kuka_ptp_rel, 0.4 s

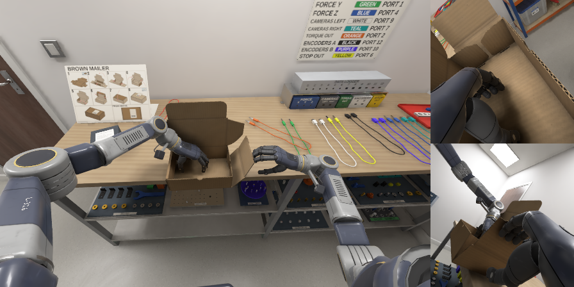R joints 56 38 -49 60 122 -93 -92, 494 -200 968, 18 82 -54, 12 52 84, 56, tips 15 11 124, 21 82 125, 4 82 125, -12 83 121, -28 85 109. L joints 19 80 -101 49 129 -64 -73, 555 45 897, -9 -1 -100, 3 100 -1, 73, tips 14 -2 124, 21 -89 125, 4 -90 124, -13 -90 122, -28 -92 108. Torso joints 605. Base. Head -5 44. Camera 112 -9 1470, 72 -6 -69, -9 -100 0

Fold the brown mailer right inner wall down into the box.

R: PTP_REL {A1 -13.58, A2 6.27, A3 1.47, A4 -8.08, A5 2.63, A6 0.73, A7 -1.63}
R: GRIP(56.2)
L: PTP_REL {A1 0.07, A2 0.04, A3 -0.02, A4 0.18, A5 -0.03, A6 0.08, A7 0.09}
L: GRIP(70.0)
